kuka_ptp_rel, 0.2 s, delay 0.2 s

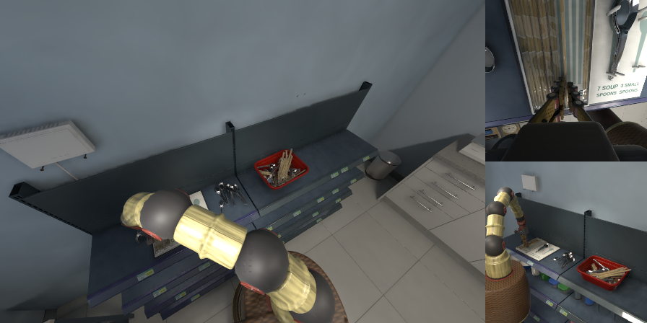R joints -56 41 29 69 -9 48 46, 413 518 39, 2 -17 -98, 28 -94 17, 5. Torso joints 447. Base. Camera 54 185 956, 65 -14 -75, -20 -98 1

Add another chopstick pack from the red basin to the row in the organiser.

GRIP(20.0)
